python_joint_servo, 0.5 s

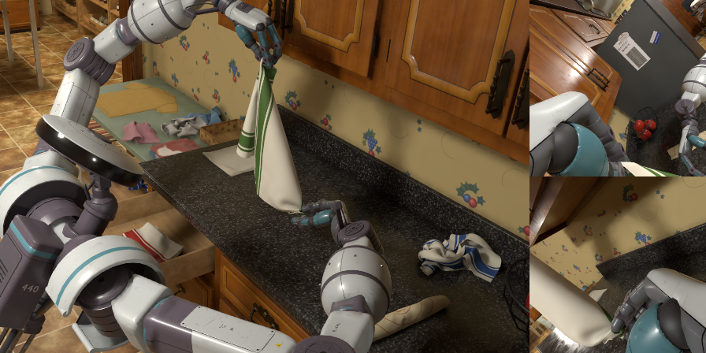R joints -35 109 72 114 155 -34 11, 665 -151 1089, -31 86 -39, 94 35 2, 35, tips 22 30 154, 30 85 154, 6 86 154. L joints -13 137 95 86 134 -64 -27, 674 53 1456, 32 -31 -90, -15 92 -37, 0, tips 20 -49 154, 30 -64 155, 5 -61 154. Torso joints 302. Base. Camera -305 -1171 1957, 55 68 -47, 79 -60 6
right.servo_j([-0.606, 1.896, 1.261, 1.981, 2.705, -0.585, 0.194])
right.gripper.move(0.035)
right.move_thumb(0.022, 0.030, 0.154)
right.move_index(0.030, 0.085, 0.154)
right.move_middle(0.006, 0.086, 0.154)
left.servo_j([-0.234, 2.398, 1.663, 1.501, 2.339, -1.111, -0.472])
left.gripper.move(0.000)
left.move_thumb(0.020, -0.049, 0.154)
left.move_index(0.030, -0.064, 0.155)
left.move_middle(0.005, -0.061, 0.154)
torso.move(0.302)
base.move(0.000, 0.000, 0.000)

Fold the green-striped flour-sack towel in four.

right.servo_j([-0.600, 1.887, 1.256, 1.985, 2.707, -0.587, 0.210])
right.move_thumb(0.022, 0.031, 0.154)
left.servo_j([-0.272, 2.415, 1.698, 1.458, 2.402, -1.157, -0.565])
left.move_thumb(0.026, -0.086, 0.138)
left.move_index(0.028, -0.040, 0.144)
left.move_middle(0.007, -0.051, 0.149)
